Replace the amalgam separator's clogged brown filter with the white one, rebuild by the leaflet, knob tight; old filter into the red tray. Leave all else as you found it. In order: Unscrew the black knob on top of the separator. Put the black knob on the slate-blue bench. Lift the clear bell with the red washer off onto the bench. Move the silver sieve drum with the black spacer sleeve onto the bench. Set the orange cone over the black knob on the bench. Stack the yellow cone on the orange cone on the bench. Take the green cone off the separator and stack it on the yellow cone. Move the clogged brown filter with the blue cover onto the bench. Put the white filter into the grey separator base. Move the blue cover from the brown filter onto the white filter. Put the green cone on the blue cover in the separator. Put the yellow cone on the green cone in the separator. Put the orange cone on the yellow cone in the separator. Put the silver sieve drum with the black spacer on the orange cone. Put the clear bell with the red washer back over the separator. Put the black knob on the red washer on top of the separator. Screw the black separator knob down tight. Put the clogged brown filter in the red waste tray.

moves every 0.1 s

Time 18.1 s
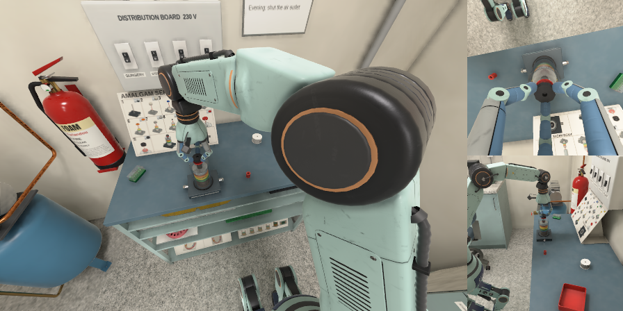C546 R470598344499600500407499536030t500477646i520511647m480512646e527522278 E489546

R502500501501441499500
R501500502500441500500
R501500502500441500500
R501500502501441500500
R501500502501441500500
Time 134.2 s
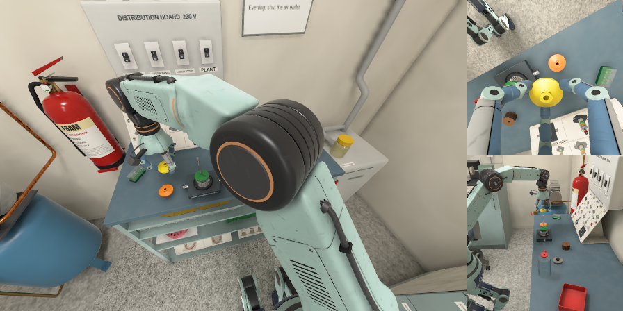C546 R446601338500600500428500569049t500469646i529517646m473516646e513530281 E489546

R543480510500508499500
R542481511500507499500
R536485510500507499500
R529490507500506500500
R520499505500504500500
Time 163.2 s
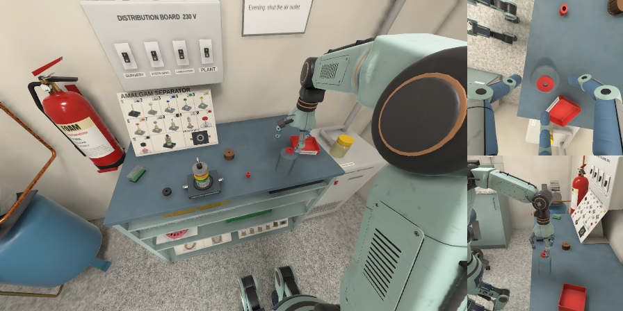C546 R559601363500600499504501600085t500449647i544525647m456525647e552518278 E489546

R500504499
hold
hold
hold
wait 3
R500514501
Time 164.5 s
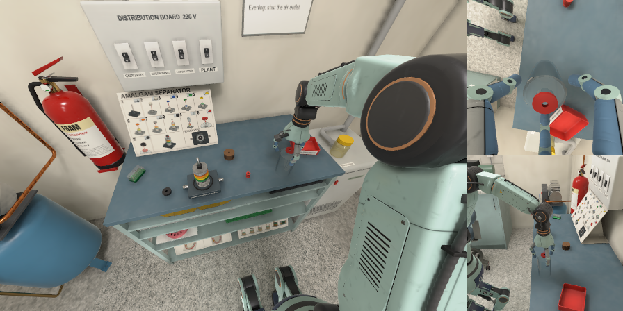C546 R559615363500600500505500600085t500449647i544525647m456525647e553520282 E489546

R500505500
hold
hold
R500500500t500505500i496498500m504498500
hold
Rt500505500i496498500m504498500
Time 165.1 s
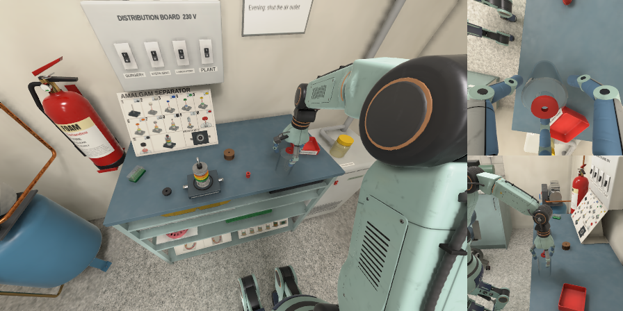C546 R559617363500600500505500600079t500453647i541524647m458524647e553520282 E489546

Rt500505500i496497500m504498500
Rt500505500i496497500m504497500
Rt500505500i495497500m504497500
Rt500499500i495497500m504497500
Rt500501500i499499500m501500500
Rt500507499i493496498m507496498
Rt500513497i487493496m514493496
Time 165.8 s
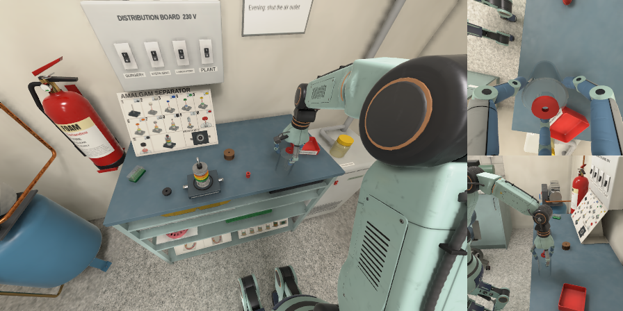C546 R559617363500600500505500600067t500458647i536520647m464521647e553520282 E489546

R500498500t500515497i482490495m518490495
R500489500t500514497
R499477500i483490495
R494466498
R487460497500499500500
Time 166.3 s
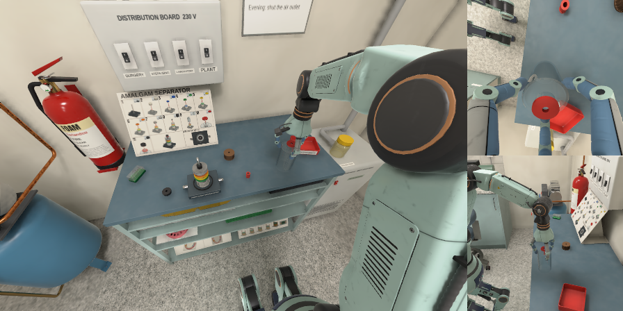C546 R558606363500600500505500600066t500459646i535521647m464521646e552518279 E489546

R476466494500495500500
R466474492500490500500
R457478490500488500500
R452479489499488500500
R451480489499489500500
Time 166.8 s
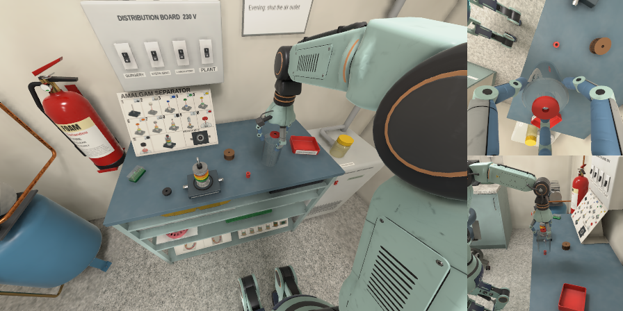C546 R536592358501600500486500599066t500459646i535521646m464521646e548515272 E489546

R450480489500489501500
R451480489500489501500
R450480489500489501500
R450481489499489501500
R450480489499488501500
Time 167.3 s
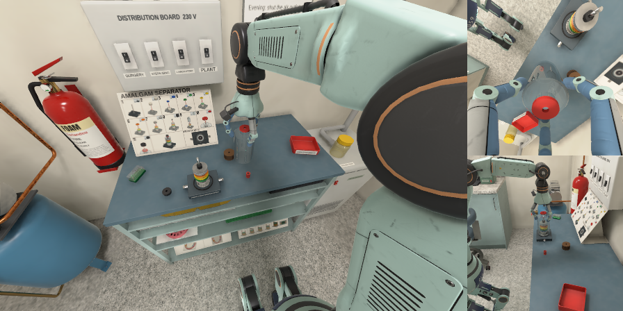C546 R508581352500600500465500594066t500459646i535520646m464521646e543515271 E489546

R451480489500489501500
R450480489500489501500
R450481489500489500500
R451481489500489500500
R456482490499489501500
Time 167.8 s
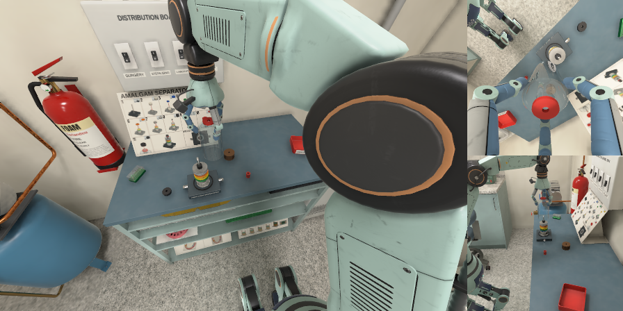C546 R481570346501600500447500585066t500459646i535521646m464521646e533519275 E489546

R461485491499490501500
R471496494500493501500
R482506496
R492509498500499500500
R498509499
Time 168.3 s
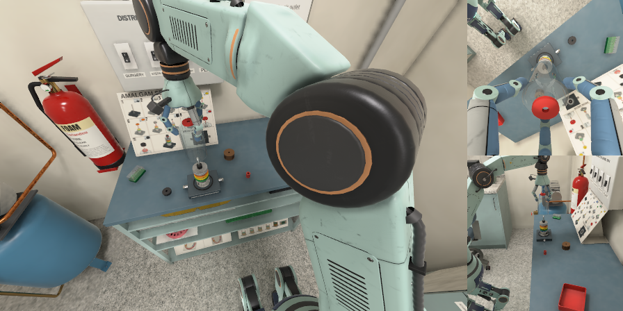C546 R470570343500600500439500579066t500459646i535521646m464521646e526522278 E489546

R500505500i484489495m516489495
R501501500500500501500
hold
R500499500
hold
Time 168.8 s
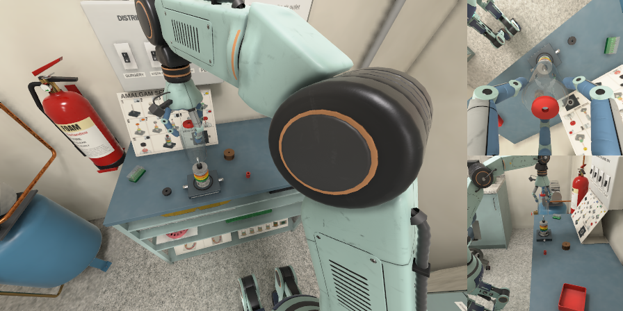C546 R470571344500600500439500579066t500459646i535520646m464520646e526522278 E489546

hold
R500500500
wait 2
R500502500
R501505500
R501514500
R500524500
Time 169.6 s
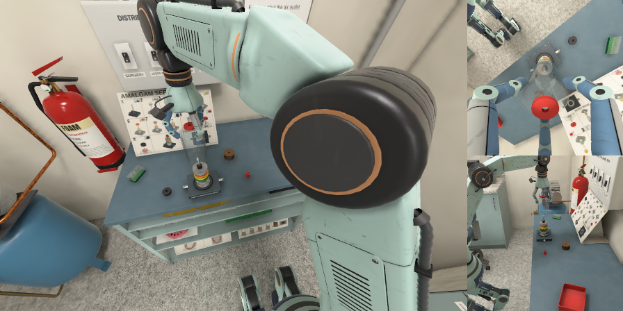C546 R470575344500600500439500579066t500459646i535520646m464520646e527522277 E489546

R500529500
R500531500
R500531500
R500530500
R500527500
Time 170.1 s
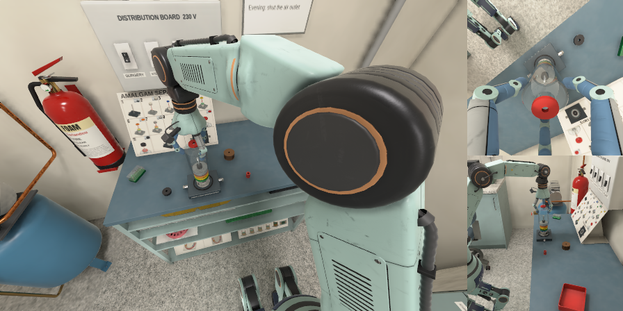C546 R470592344500600500439500579066t500459647i535520646m464520646e527522277 E489546

R500522500
R500515500
R500509500
R501504500
hold
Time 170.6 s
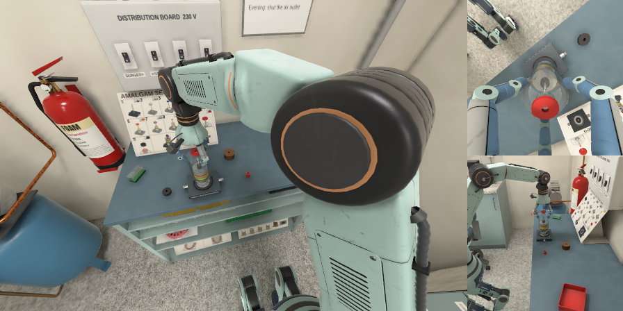C546 R470599344500600500439500579066t500459647i535520646m464520646e527522278 E489546

hold
hold
R499501500
R500503500
R500504500
R500504500
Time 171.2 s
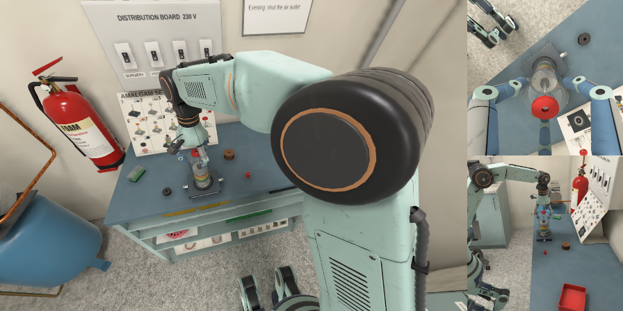C546 R470601344499600500439500579066t500459647i535520646m464520646e527522278 E489546

R500504500t500514496i485488495m516490496
R500504500
R500504500
R500504500
R500504500
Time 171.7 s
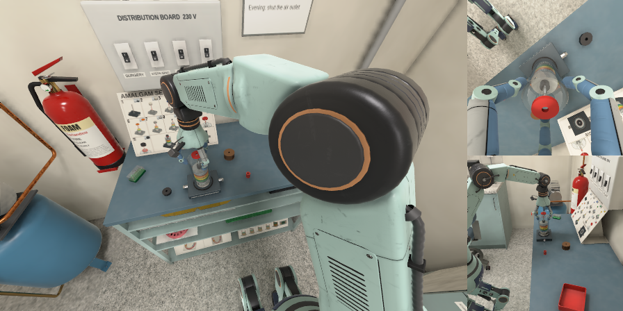C546 R470603344500600500439500579066t500459646i536519646m465520646e526523279 E489546

R500504500
R500504500
hold
R500501499
R500501499i484490496m515490496
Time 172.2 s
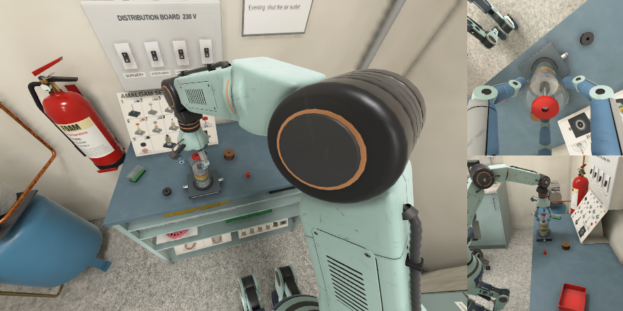C546 R470605344500600500439500579066t500459646i536519646m465520646e526523279 E489546

R500501500
R500502500
hold
R500501500
R500502500
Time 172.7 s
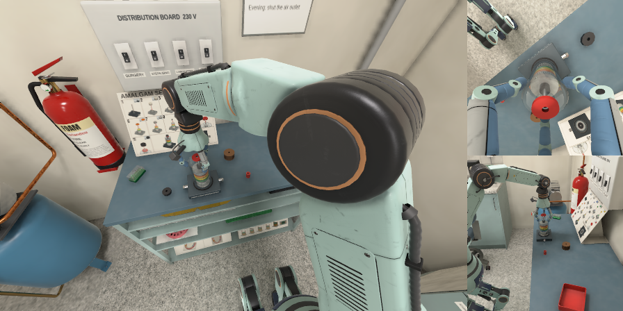C546 R470606343500600500439500579066t500459646i536520646m465520646e526523279 E489546

R501504500
R501504500
R500504500
R499505500
R500505500
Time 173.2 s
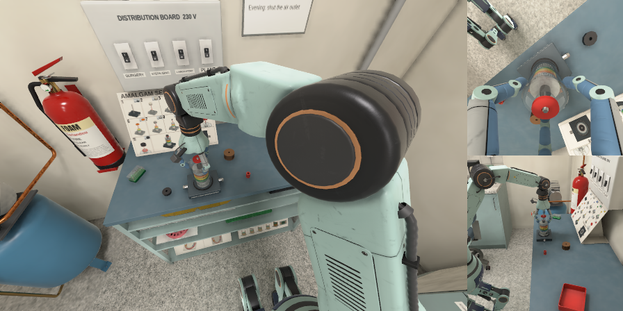C546 R470609344500600500439500579066t500459646i536520646m465520646e526523280 E489546

R500505500
R500504500
R500503500
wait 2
R500501500t500511498i487492497m511491497
Rt500504499i496497499m504497499
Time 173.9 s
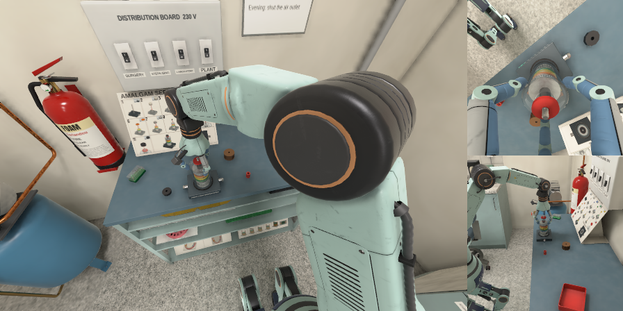C546 R470611344499600500439500579067t500458646i536520647m464520646e526524280 E489546

Rt500499500i501500500m499501500
R500499500t500497500i503501500m498502500
R500493500t500495500i504502500m496502500
R500485500t500491500i508505500m492504500
R500477499t500494500i506504500m494504500
R499473499i503503500m496502500
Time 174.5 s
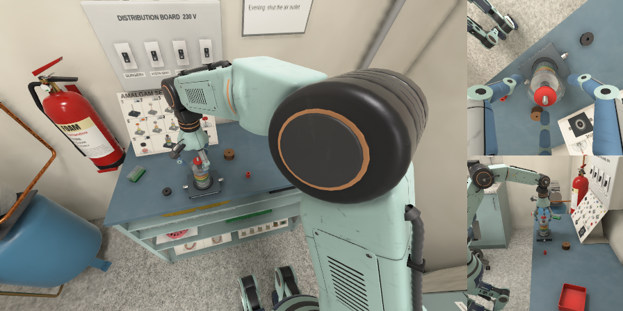C546 R470603343499600500439499579084t500450646i544524647m457525646e526523279 E489546

R494475498500499500500m499501500
R488480497500498500500
R478491495500496500500
R469503493500494499500
R461511491500493499500
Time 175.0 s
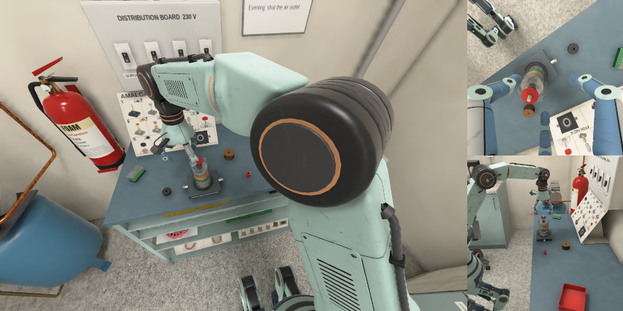C546 R458598341500600500433500575085t500450646i543525647m456525646e522525279 E489546

R455515489500492500500
R454517488500491501500
R456520489500491501500
R464529491500494500500
R473538493500496500500
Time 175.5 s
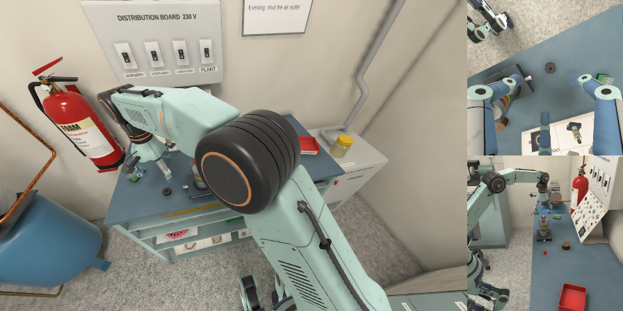C546 R436610335501600500424501565085t500450646i543525647m456525646e506536283 E489546

R485543496
R494545499
R499537500
R500527500
R501517500
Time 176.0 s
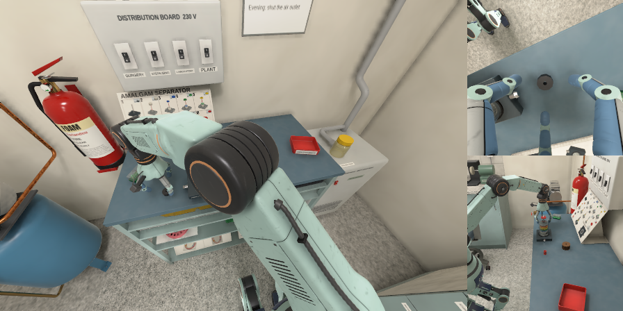C546 R433630334501600500423501564085t500450646i543525647m456525646e501542285 E489546

R500510500
R500505500
hold
hold
hold
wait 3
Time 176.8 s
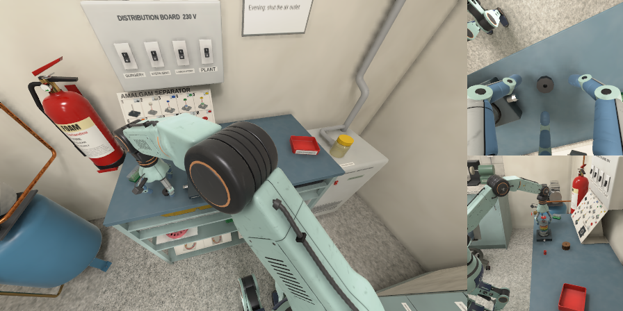C546 R433632334500600500423500564085t500450646i543525647m456525646e501542286 E489546

R500510500t500512500i490494500m511494500
R500519500
R499518500t500512500i490494500m510494500
R499511500t500504499i495497499m505497499
R500505500t500513497i483490495m516490495
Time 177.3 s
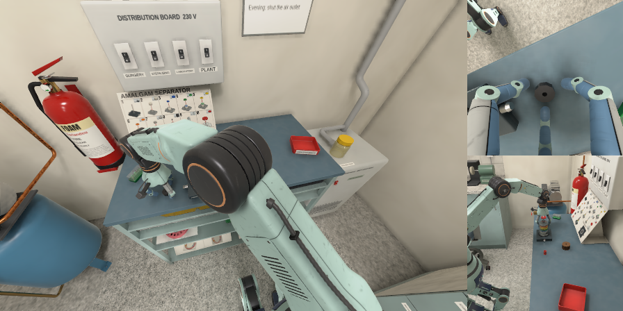C546 R433639334500600500423500564057t500463646i532518646m468518646e500544287 E489546

Rt500504500i494496499m506496499
Rt500513497i485491495m515491495
Rt500495502i507504503m493504503
Rt500501502i500500503m500501503
Rt500500502i505503503m495503503
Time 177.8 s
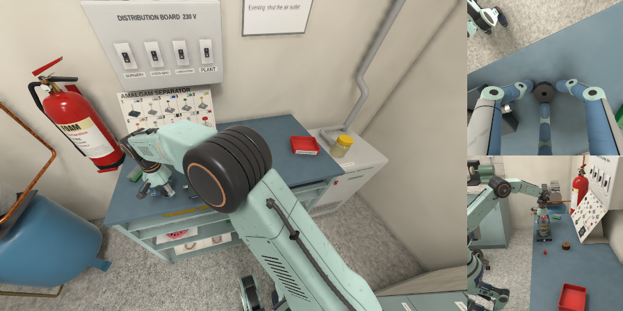C546 R433639334500600500423500564043t500470646i525514647m475515646e500544287 E489546

Rm498501501
Rt500505500m498501500
Rt500505500i501501500
Rt500505500
Rt500505500
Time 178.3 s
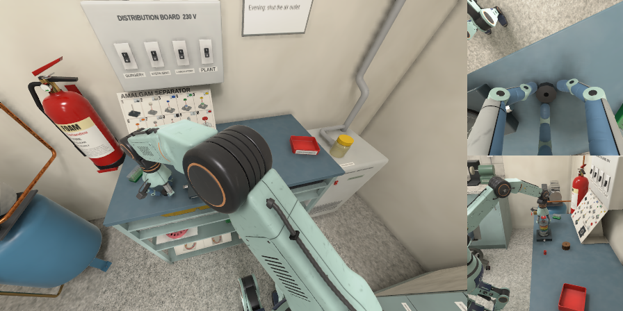C546 R433639334500600500423500564040t500477646i527515647m473515647e500544287 E489546

Rt500505500
Rt500505500
Rt500505500
Rt500505500
Rt500505500
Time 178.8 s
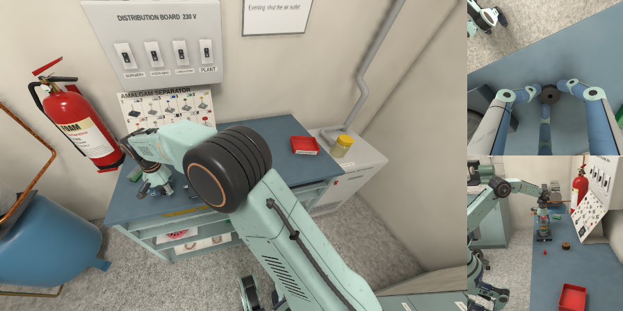C546 R433639334500600500423500564035t500485647i527515647m473515647e500544287 E489546

Rt500505500
Rt500505500
Rt500505500
Rt500505500
Rt500505500
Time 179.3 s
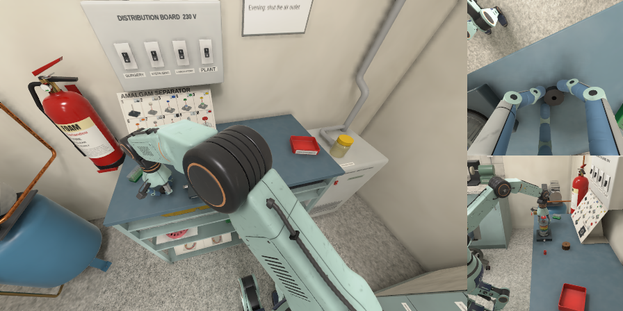C546 R433639334500600500423500564030t500493647i527515647m473515647e500544287 E489546

Rt500502499i496498499m504498499
Rt500506496i490494497m510494497
Rt500502500i496498500m504498500
Rt500499500i500501500m500501500
Rt500502499i496499499m504498499
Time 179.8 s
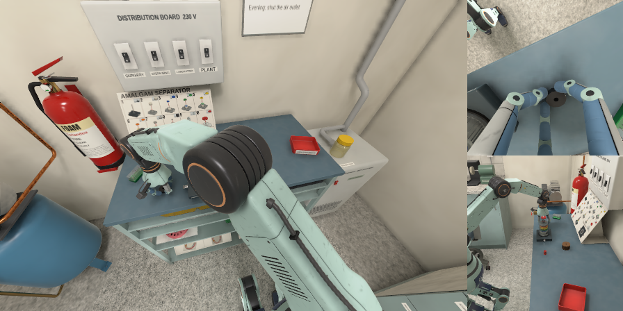C546 R433639334500600500423500564023t500496646i523513646m476514646e500544287 E489546

Rt500506496i490495496m510495496
Rt500508496i488493495m512493495
R500499500t500503498i493496497m507497497
R500493500t500502499i495498498m505498498
R500484500t500502500i498499500m502499500
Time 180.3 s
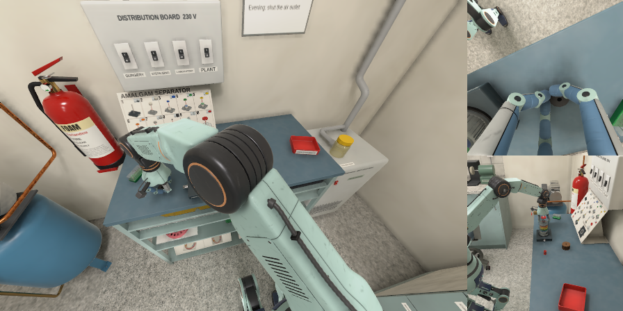C546 R433637334500600500423500564007t500502642i514508643m485509642e500544286 E489546

R500476500t500494504i503502504m497502504
R500482500i503501504m497502504
R500493500i501500503m499501503
Ri497498501m502499501
Rt500500501i496498500m503498500
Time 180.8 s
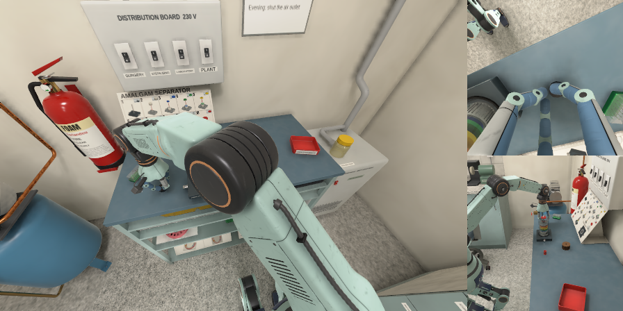C546 R433631334500600500423500564010t500496646i515508647m484509647e501542285 E489546

Ri495498500m504497500
Ri495498500m504497500
R499500501t500492500i500500499m501499500
R494497504t500482499i512507500m490506500
R488495509t500478499i517509500m485509500
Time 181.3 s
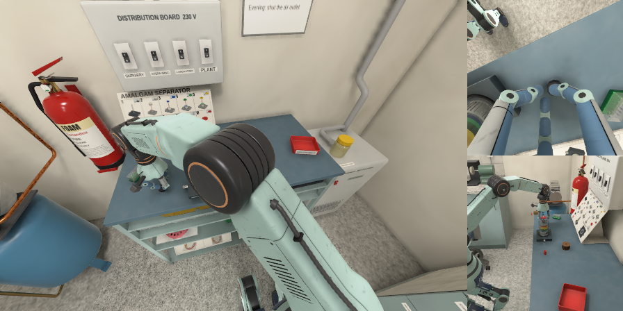C546 R431630336500600500423500564021t500484646i517510646m483510646e500543286 E489546

R487498510t500480500
R489503509
R493506505i503502500
R497507502
hold
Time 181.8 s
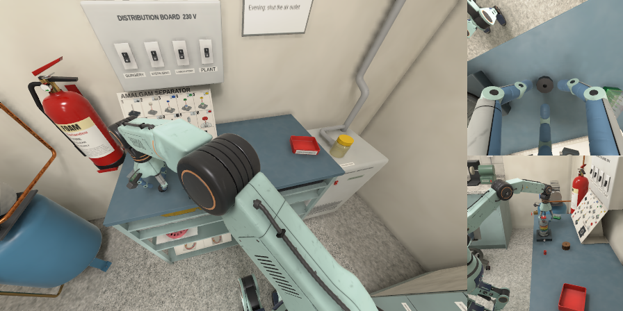C546 R427632339500600500423500564047t500468647i528516647m473516647e496549288 E489546

R501502500
hold
R500500500
hold
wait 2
R499510500
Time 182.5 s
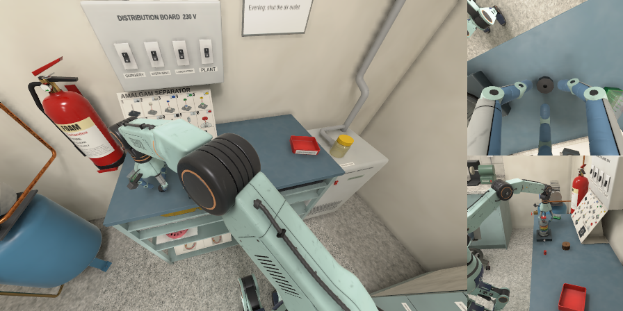C546 R427632339500600500423500564048t500468647i528516647m473516647e496549288 E489546

R499519500500500501500
R499518500
R500511500
hold
R500501500
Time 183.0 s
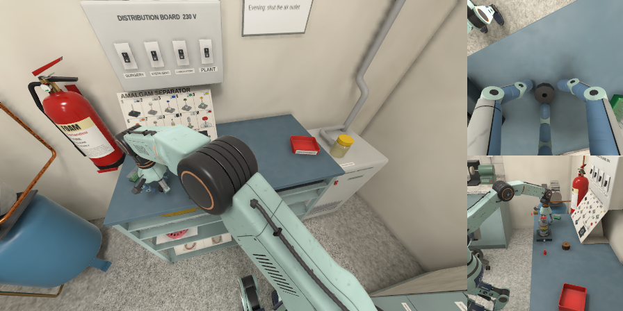C546 R427639339499600500423500564048t500468647i528516647m473516647e495551289 E489546

R500500500
hold
Rt500505500i495497500m504497500
hold
Rt500505500m504498500
Rt500505500i495497500m505498500
Rt500505500i495497500m504498500
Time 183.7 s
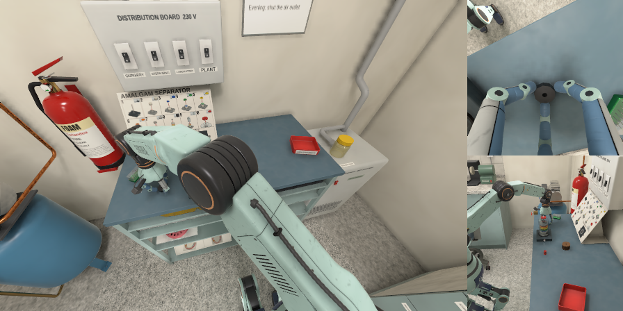C546 R427639339499600500423499564034t500475647i522512647m478513647e495551289 E489546

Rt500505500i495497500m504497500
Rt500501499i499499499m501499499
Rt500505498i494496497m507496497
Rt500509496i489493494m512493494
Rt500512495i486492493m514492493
